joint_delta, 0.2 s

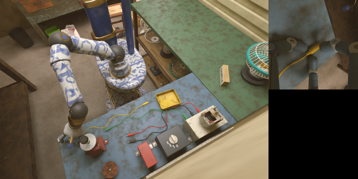R joints -89 -45 -111 106 -85 62 156, 405 -431 9, 7 -54 -84, -81 -52 27, 26, tips 0 -21 133, 18 11 133, -18 11 133. Torso joints 402. Base. Camera 713 -155 775, -47 18 -86, 45 89 -7

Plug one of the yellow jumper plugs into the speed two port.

R500497497502495497504501i500500500m501500500 B500500500
